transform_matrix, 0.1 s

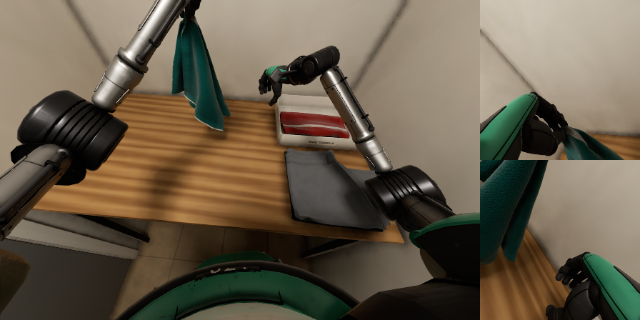R 615 -169 204, 23 9 -97, 91 34 25, 42, tips 15 18 124, 21 75 125, 4 76 125, -12 76 122, -28 78 109. L 645 55 421, 47 25 -85, -76 -39 -53, 0, tips 15 -46 122, 21 -58 126, 5 -55 125, -13 -50 121, -28 -52 109. Base. Head -7 49. Camera 114 -9 526, 59 -8 -81, -12 -99 1
right matrix: -0.350 0.908 0.229 0.615 0.937 0.337 0.093 -0.169 0.008 0.247 -0.969 0.204; gripper: 0.042; thumb: 0.015 0.018 0.124; index: 0.021 0.075 0.125; middle: 0.004 0.076 0.125; ring: -0.012 0.076 0.122; little: -0.028 0.078 0.109
left matrix: 0.459 -0.756 0.467 0.645 -0.889 -0.387 0.246 0.055 -0.005 -0.528 -0.849 0.421; gripper: 0.000; thumb: 0.015 -0.046 0.122; index: 0.021 -0.058 0.126; middle: 0.005 -0.055 0.125; ring: -0.013 -0.050 0.121; little: -0.028 -0.052 0.109
base: 0.000 0.000 0.000
head: -0.119 0.851

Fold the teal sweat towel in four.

right matrix: -0.329 0.916 0.229 0.600 0.944 0.317 0.088 -0.196 0.008 0.246 -0.969 0.193; index: 0.021 0.074 0.125
left matrix: 0.457 -0.755 0.470 0.649 -0.890 -0.386 0.244 0.018 -0.003 -0.529 -0.848 0.408; thumb: 0.020 -0.077 0.102; index: 0.020 -0.034 0.114; middle: 0.005 -0.044 0.120
base: 0.000 0.000 0.001
